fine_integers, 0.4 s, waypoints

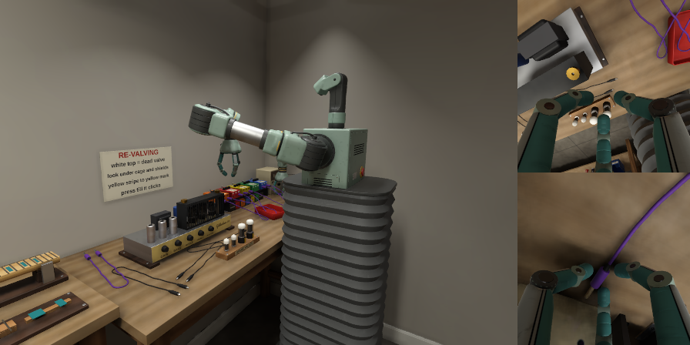R 559 -549 16, 5 -1 -100, 11 99 0, 33, tips 0 -24 146, 21 12 146, -21 12 147. L 454 122 265, 0 0 -100, 4 -100 0, 31, tips 0 24 147, 20 -12 146, -20 -12 146. Base. Camera -315 1071 482, 54 -82 -17, -84 -55 1
55924,-54867,1615,1777,30875,-58,3252,0,-2424,14634,2082,1205,14640,-2120,1226,14679,45365,12158,26510,-31384,-567,54,3097,0,2376,14682,2020,-1171,14646,-2019,-1170,14646,0,0,0

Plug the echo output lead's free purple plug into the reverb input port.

55868,-54842,985,1751,30868,-65,1549,0,-1657,14635,1247,738,14621,-1322,745,14634,45325,12194,26517,-31378,-568,56,3150,0,2391,14698,2053,-1185,14658,-2052,-1184,14658,-10,-3,2
